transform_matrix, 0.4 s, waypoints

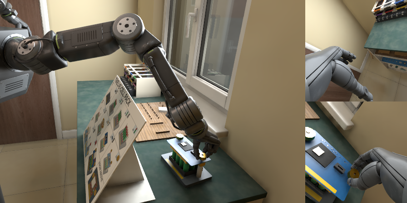R 110 -764 98, 2 -2 -100, 73 -68 3, 20, tips 13 23 104, 20 54 105, 5 56 105, -8 35 48, -18 34 43. L 446 228 348, 0 0 -100, -100 0 0, 81, tips 13 10 103, 18 -89 104, 3 -90 105, -11 -90 102, -24 -88 86. Base. Camera -478 -746 500, 90 24 -38, 28 -96 6
right matrix: 0.683 0.730 0.021 0.110 0.730 -0.683 -0.020 -0.764 0.000 0.029 -1.000 0.098; gripper: 0.020; thumb: 0.013 0.023 0.104; index: 0.020 0.054 0.105; middle: 0.005 0.056 0.105; ring: -0.008 0.035 0.048; little: -0.018 0.034 0.043
left matrix: 0.001 -1.000 -0.002 0.446 -1.000 -0.001 0.001 0.228 -0.001 0.002 -1.000 0.348; gripper: 0.081; thumb: 0.013 0.010 0.103; index: 0.018 -0.089 0.104; middle: 0.003 -0.090 0.105; ring: -0.011 -0.090 0.102; little: -0.024 -0.088 0.086
base: 0.000 0.000 0.000

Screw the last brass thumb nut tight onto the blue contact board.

right matrix: 0.740 0.672 0.018 0.111 0.673 -0.740 -0.021 -0.763 -0.001 0.028 -1.000 0.098; gripper: 0.005; thumb: 0.014 0.037 0.101; index: 0.019 0.048 0.104; middle: 0.005 0.049 0.102; ring: -0.008 0.034 0.048
left matrix: 0.001 -1.000 -0.001 0.446 -1.000 -0.001 0.001 0.228 -0.001 0.001 -1.000 0.348
